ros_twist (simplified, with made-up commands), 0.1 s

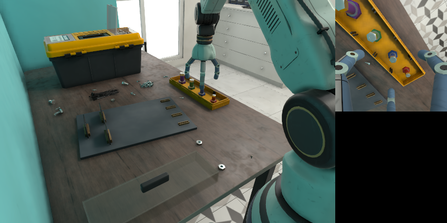R 299 -469 83, -1 0 -100, -97 24 1, 121, tips 0 -68 147, 59 34 147, -59 34 147. Base. Camera 91 358 453, 34 -78 -53, -92 -40 -1

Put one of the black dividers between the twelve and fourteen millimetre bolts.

twist: {linear: {x: 0.036, y: 0.068, z: 0.008}, angular: {x: -0.01, y: 0.00, z: 0.16}}
gripper: {position: 0.104}
thumb: {thumb_x: 0.000, thumb_y: 0.017, thumb_z: -0.002}
index: {index_x: -0.020, index_y: -0.011, index_z: -0.001}
middle: {middle_x: 0.020, middle_y: -0.010, middle_z: -0.001}
cmd_vel: {linear: {x: 0.000, y: 0.000}, angular: {z: 0.00}}
